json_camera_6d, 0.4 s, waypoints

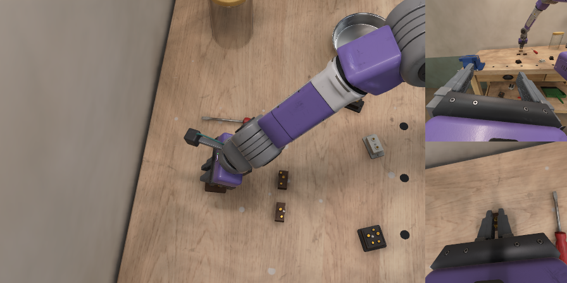R -8 67 977, -38 30 88, 12 -92 36, 13. L 770 288 634, -99 3 15, 7 -79 61, 94. Camera 970, -8 -38 -92
{"right": {"position": [-0.008, 0.067, 0.977], "rotation": [-0.919, -0.240, -0.314, 0.117, -0.924, 0.364], "gripper": 0.013}, "left": {"position": [0.770, 0.288, 0.634], "rotation": [-0.132, -0.615, -0.777, 0.070, -0.788, 0.612], "gripper": 0.094}}

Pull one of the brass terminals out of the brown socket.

{"right": {"position": [-0.002, 0.023, 1.004], "rotation": [-0.921, -0.240, -0.307, 0.117, -0.922, 0.369], "gripper": 0.001}, "left": {"position": [0.771, 0.288, 0.634], "rotation": [-0.132, -0.616, -0.777, 0.070, -0.787, 0.612], "gripper": 0.094}}
